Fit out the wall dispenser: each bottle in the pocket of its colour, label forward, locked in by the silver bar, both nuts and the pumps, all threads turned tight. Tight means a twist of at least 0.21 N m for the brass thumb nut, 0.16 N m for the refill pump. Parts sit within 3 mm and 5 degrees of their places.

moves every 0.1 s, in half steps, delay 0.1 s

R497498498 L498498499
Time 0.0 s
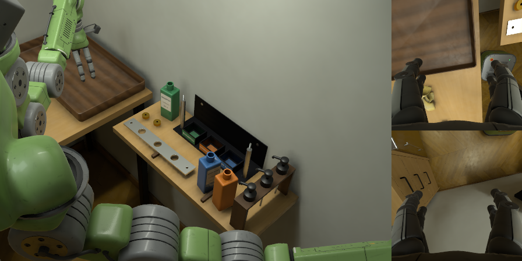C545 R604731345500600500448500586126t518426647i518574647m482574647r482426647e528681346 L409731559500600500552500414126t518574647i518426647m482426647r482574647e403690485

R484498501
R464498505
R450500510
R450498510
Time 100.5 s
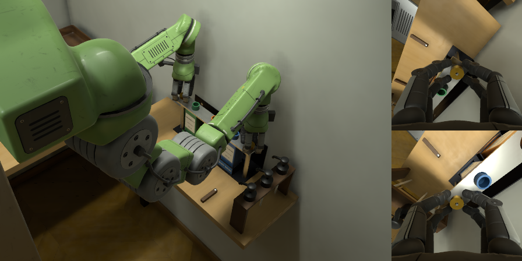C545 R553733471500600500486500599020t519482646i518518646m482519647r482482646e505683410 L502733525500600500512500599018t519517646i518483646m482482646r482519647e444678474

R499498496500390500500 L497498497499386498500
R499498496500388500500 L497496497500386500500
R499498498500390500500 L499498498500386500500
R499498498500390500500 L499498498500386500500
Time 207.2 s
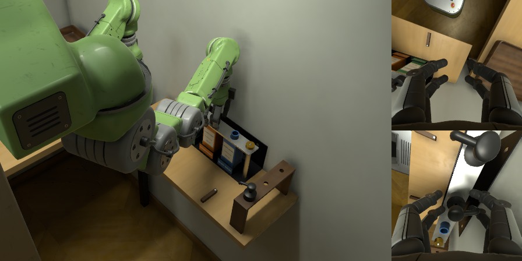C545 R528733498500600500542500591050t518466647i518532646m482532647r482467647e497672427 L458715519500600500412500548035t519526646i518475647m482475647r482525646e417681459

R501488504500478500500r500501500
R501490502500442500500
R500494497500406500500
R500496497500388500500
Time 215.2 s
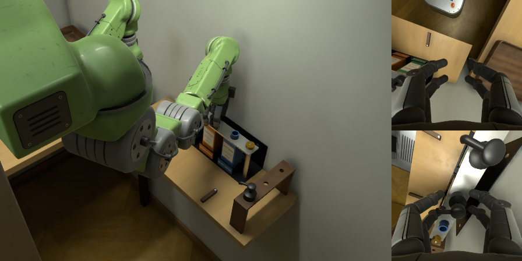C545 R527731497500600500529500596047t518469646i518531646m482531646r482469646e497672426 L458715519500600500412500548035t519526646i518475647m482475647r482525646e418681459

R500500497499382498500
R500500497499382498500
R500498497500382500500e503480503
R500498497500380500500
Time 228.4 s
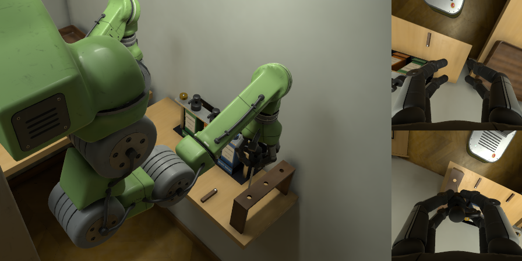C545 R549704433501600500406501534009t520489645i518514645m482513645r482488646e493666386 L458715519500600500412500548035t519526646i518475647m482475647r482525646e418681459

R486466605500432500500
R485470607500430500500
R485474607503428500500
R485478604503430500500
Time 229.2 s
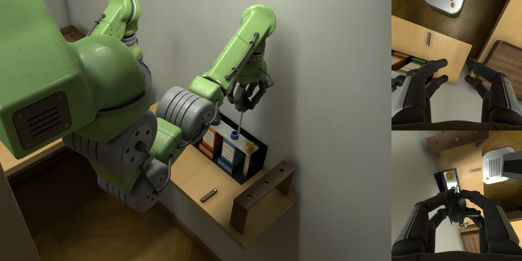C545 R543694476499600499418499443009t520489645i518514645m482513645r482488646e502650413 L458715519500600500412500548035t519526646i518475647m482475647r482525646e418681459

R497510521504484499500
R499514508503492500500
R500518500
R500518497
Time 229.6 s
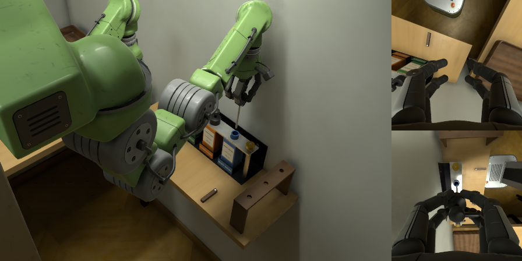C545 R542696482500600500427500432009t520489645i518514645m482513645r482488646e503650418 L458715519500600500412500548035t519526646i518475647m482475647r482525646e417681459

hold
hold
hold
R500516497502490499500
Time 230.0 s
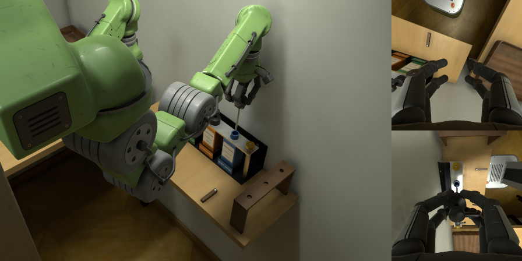C545 R542699482500600500427500432009t520489645i518514645m482513645r482488646e503652417 L458715519500600500412500548035t519526646i518475647m482475647r482525646e418681459

R502532499502482499500
R502542499500486500500
R502546499
R500564497
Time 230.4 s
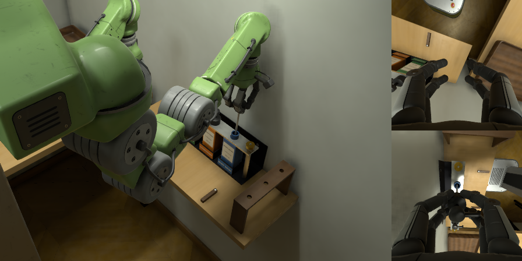C545 R543705482500600500433500426009t520489645i518514645m482513645r482488646e502655417 L458715519500600500412500548035t519526646i518475647m482475647r482525646e418681459

R499578496
R499572496
R499556498
R499538498i501468482m501469482r501532481
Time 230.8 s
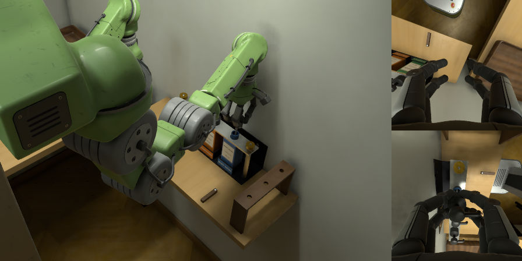C545 R543720482500600500434500425009t520489645i518514645m482513645r482488646e502663416 L458715519500600500412500548035t519526646i518475647m482475647r482525646e418681459

R500524497i501468482m501469482r501532481
R499520496i501468482m501469482r501532481
R499518496i501468482m501469482r501532481
Ri501468482m501469482r501532481
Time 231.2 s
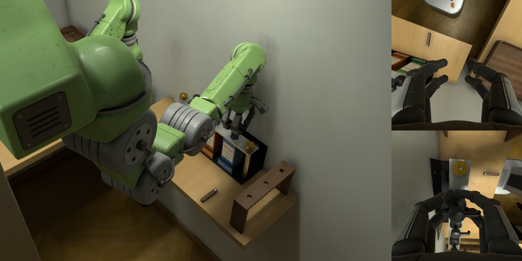C545 R543727482500600500433500425009t520489645i518514645m482513645r482488645e502666416 L458715519500600500412500548035t519526646i518475647m482475647r482525646e418681459

R499502498i501468482m501469482r501532481
Ri501468482m501469482r501532481
Ri501468482m501469482r501532481
Ri501468482m501469482r501532481
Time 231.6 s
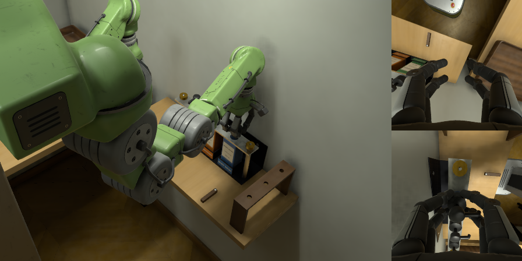C545 R543728482500600500433500425009t520489645i518514645m482513645r482488645e502667416 L458715519500600500412500548035t519526646i518475647m482475647r482525646e418681459

Ri501468482m501469482r501532481
Ri501468482m502469482r501532481
R500504497i502468482m502469482r502532481
R500510497i502468482m502469482r502532481
R500512497i502468482m502469482r502532481
R500512497i502468482m502469482r502532481
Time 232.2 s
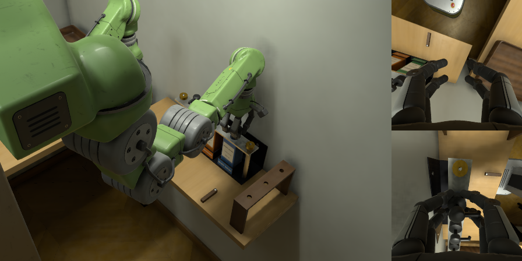C545 R543730482500600500433500425009t520489645i518514645m482513645r482488645e502667416 L458715519500600500412500548035t519526646i518475647m482475647r482525646e418681459

R500510497i502468482m502469482r502532481
R500510497i502468482m502469482r502532481
Ri502468482m502469482r502532481
R500502497t498521489i502468483m502469483r502531482
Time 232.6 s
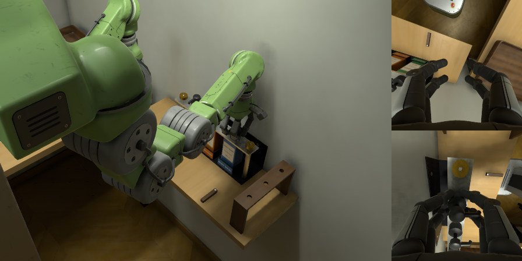C545 R543732482500600500433500425009t520489645i518514645m482513645r482488645e502668416 L458715519500600500412500548035t519526646i518475647m482475647r482525646e418681459

Ri502468482m502469483r502531482
Ri502468482m502469483r502531482
R500502497500502500500i502468482m502469483r502531482
R500502497500518500500i502468482m502469483r502531482
R500502497500542500500i502468482m502469482r502531481
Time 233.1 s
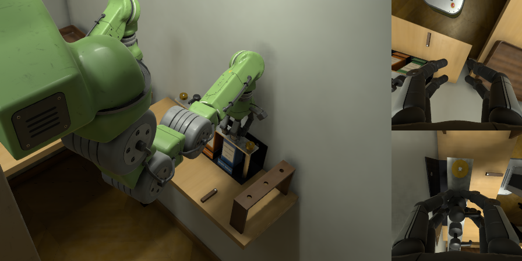C545 R543732482500600500432500427009t519489646i518514645m482513645r482488645e502668416 L458715519500600500412500548035t519526646i518475647m482475647r482525646e418681459

R500502497500574500500i502468482m502469482r502531481
R500502497500602500500i502468482m502469482r502531481
R500502497500616500500i502468483m502469483r502531482
R500502497500618500500i502468483m502469483r502531482
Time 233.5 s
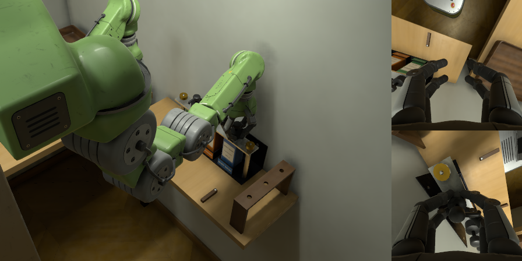C545 R543732482500600500403500478009t519489645i518514645m482513645r482488645e502670416 L458715519500600500412500548035t519526646i518475647m482475647r482525646e418681459

R500502497500618500500i502468483m502469483r502531482
R500502497500618500500i502468483m502469483r502531482
R499502496500620500500i502468482m502469483r502531482
R500502497500620500500i502468482m502469483r502531482
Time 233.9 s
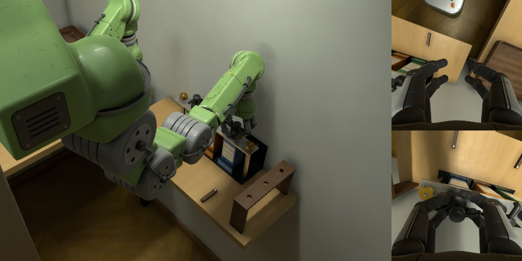C545 R543732482500600500420500560009t519489646i518514645m482513645r482488645e502673416 L458715519500600500412500548035t519526646i518475647m482475647r482525646e418681459

R500502497500618500500i502468482m502469483r502531482
R499500496500618500500i502468482m502469482r502531481
R500500497500618500500i502468482m502469482r502531481
R500500497500618500500i502468482m502469483r502531482
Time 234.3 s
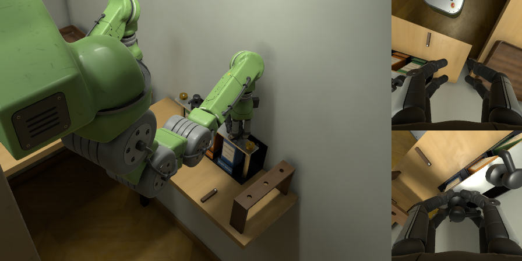C545 R543732482500600500495500600009t519489646i518514645m482513645r482488645e502675416 L458715519500600500412500548035t519526646i518475647m482475647r482525646e418681459

R500500497502618499500i502468482m502469483r502531482
R500500497502610499500i502468482m502469483r502531482
R500500497500568500500i502468482m502469483r502531482
R500500497500526500500i502468482m502469483r502531482
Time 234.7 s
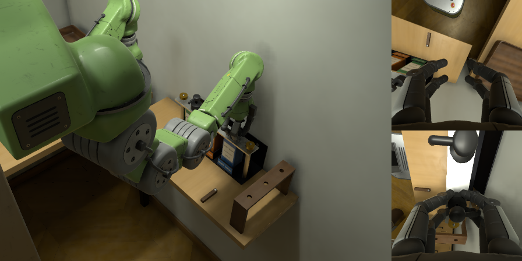C545 R543732482500600500568500573009t519489646i518514645m482513645r482488645e502677416 L458715519500600500412500548035t519526646i518475647m482475647r482525646e418681459

Ri502468482m502469483r502531482
Ri502468482m502469483r502531482
Rt499516492i502475488m502476488r502524488
Rt499506498i501491497m501491497r501509497
Rt500499500i500501500m500501500r500499500
Rt500499500i500501500m500501500r500499500
Rt500499500i500501500m500501500r500499500
Rt500498500i500502500m500502500r500499500
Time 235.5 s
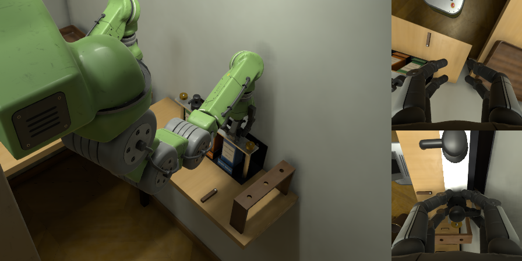C545 R543732482500600500572500569014t520486646i518516646m482515646r482485646e502677417 L458715519500600500412500548035t519526646i518475647m482475647r482525646e418681459

Rt499494500i500506500m500506500r500495500
Rt499486500i500514500m500514500r500487500
Rt499481500i500518500m500516500r500482500
Rt500488500i500511500m500511500r500487500
Rt500495500i500504500r500494500
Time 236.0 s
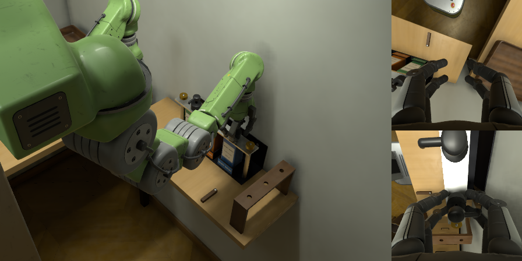C545 R543733482500600500572500569038t519473646i518527646m482526646r482475646e502677416 L458715519500600500412500548035t519526646i518475647m482475647r482525646e418681459

Rt500501500
R499498498500498500500
R501494502500492500500
R502490506500478500500
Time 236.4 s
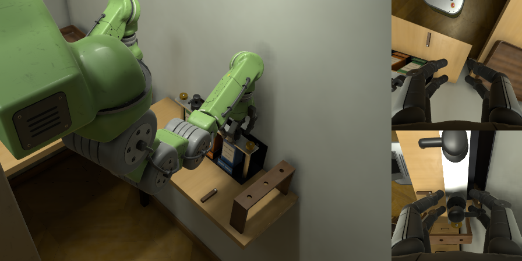C545 R543733482500600500572500570047t519469646i518531646m482531646r482469646e502677416 L458715519500600500412500548035t519526646i518475647m482475647r482525646e418681459

R501490504500442500500
R500496500500408500500
R499498496500390500500e500484500
R499498496500386500500
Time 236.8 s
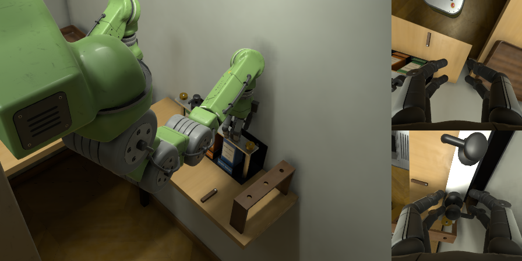C545 R543731483500600500538500592046t519469646i518531646m482531646r482469646e503675418 L458715519500600500412500548035t519526646i518475647m482475647r482525646e418681459

R499498498500386500500
R499498498500386500500
R500498497500386500500
R500500497500386500500
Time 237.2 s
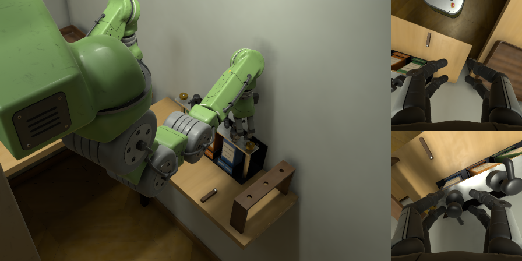C545 R543731483500600500456500590046t519469646i518531646m482531646r482469646e503673417 L458715519500600500412500548035t519526646i518475647m482475647r482525646e417681459

R497500497500386500500
R497498497500386500500
R500498497500386500500e503480503
R500498497500386500500
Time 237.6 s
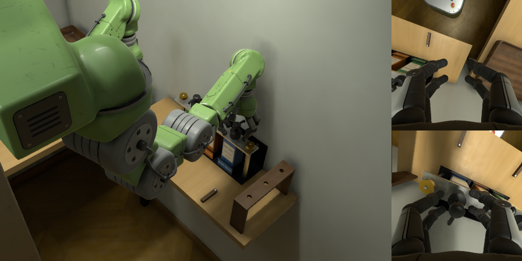C545 R543731483500600500404500527046t519469646i518531646m482531646r482469646e502671417 L458715519500600500412500548035t519526646i518475647m482475647r482525646e418681459

R499498496500386500500
R499498496500392500500
R498502494500426500500
R496506493500462500500
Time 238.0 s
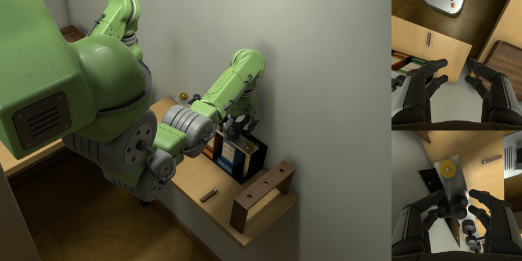C545 R543731483500600500415500447046t519469646i518531646m482531646r482469646e503668417 L458715519500600500412500548035t519526646i518475647m482475647r482525646e418681459

R496506493502486499500
hold
R499498496500500500500
hold
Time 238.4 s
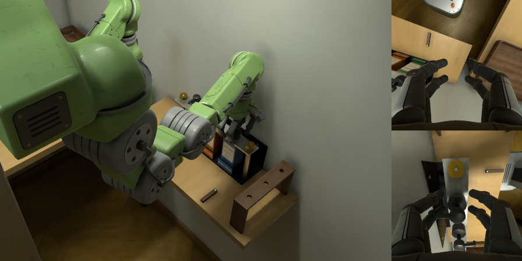C545 R543733482500600500426500433046t519469646i518531646m482531646r482469646e502668416 L458715519500600500412500548035t519526646i518475647m482475647r482525646e418681459

hold
Rt500502500i500498500m500498500r500502500
Rt500504500i500496500m500496500r500504500
Rt500504500
Rt500504500i500496500m500496500r500504500
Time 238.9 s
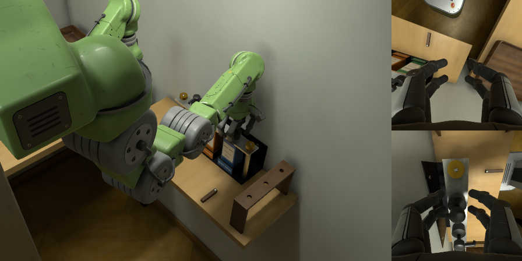C545 R543733482500600500426500433043t519471646i518530646m482530646r482470646e502668416 L458715519500600500412500548035t519526646i518475647m482475647r482525646e418681459

Rt500504500i500496500m500496500r500504500
Rt500504500i500496500m500496500r500504500
Rt500504500i500496500m500496500r500504500
Rt500504500i500496500m500496500r500504500
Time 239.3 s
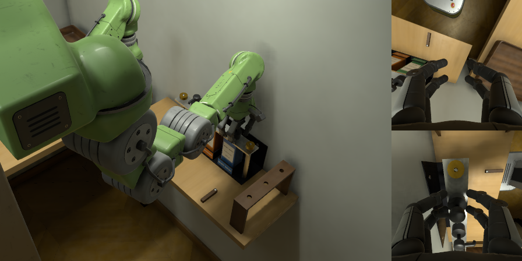C545 R543733482500600500426500433034t519476646i518525646m482525646r482475646e502668416 L458715519500600500412500548035t519526646i518475647m482475647r482525646e418681459

Rt500504500i500496500r500504500
Rt500504500i500496500m500496500r500504500
Rt500504500i500496500r500504500
Rt500504500i500496500m500496500r500504500
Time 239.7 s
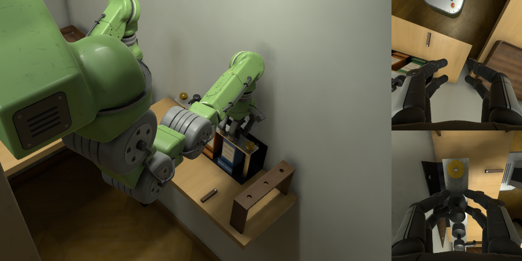C545 R543733482500600500426500433024t519481646i518521646m482521646r482479646e502668416 L458715519500600500412500548035t519526646i518475647m482475647r482525646e418681459

Rt500504500i500496500m500496500r500504500
Rt500504500i500496500r500504500
Rt500504500i500496500m500496500r500504500
Rt500499500i500496500m500501500r500504500
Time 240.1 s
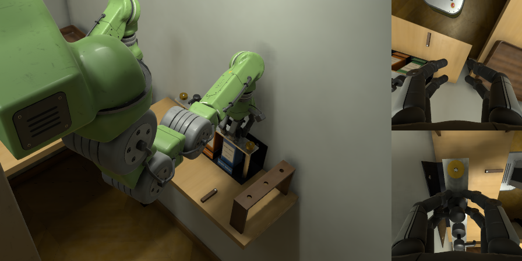C545 R543733482500600500426500433015t519485646i518517646m482518646r482484646e502668416 L458715519500600500412500548035t519526646i518475647m482475647r482525646e418681459

Rt500504498i500494498m500494498r500506498
Rt500514494i500481492m500480492r500519492
Rt500522489i500470483m500468484r500530483
Rt500523488i500468481m500468482r500532481
